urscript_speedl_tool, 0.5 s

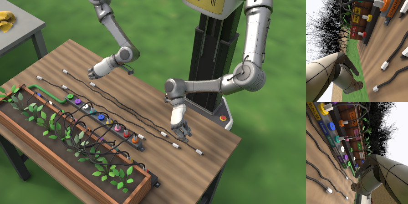R -277 1207 1180, -54 71 45, -70 -7 -71, 8, tips 16 33 134, 17 68 135, 7 47 81, -11 43 71. L 180 1242 837, 59 70 -40, 45 12 89, 10, tips 16 -32 134, 16 -69 135, 6 -47 80, -11 -43 72. Base. Camera 1340, 1 77 64, 100 -2 0

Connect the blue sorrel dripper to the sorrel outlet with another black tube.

speedl(in_tool([0.036, -0.041, 0.115, -0.05, -0.56, -0.27]), a=5) # right
rq_move(233) # right
set_thumb([0.000, 0.000, 0.000]) # right
set_index([0.000, 0.000, 0.000]) # right
set_middle([0.000, 0.000, 0.000]) # right
set_ring([0.000, 0.000, 0.000]) # right
speedl(in_tool([-0.017, 0.021, 0.084, 0.11, -0.52, 0.40]), a=5) # left
rq_move(231) # left
set_thumb([0.000, 0.000, 0.000]) # left
set_index([0.002, 0.000, 0.000]) # left
set_middle([0.000, 0.000, 0.000]) # left
set_ring([0.000, 0.000, 0.000]) # left
set_base([0.000, 0.000, 0.000])
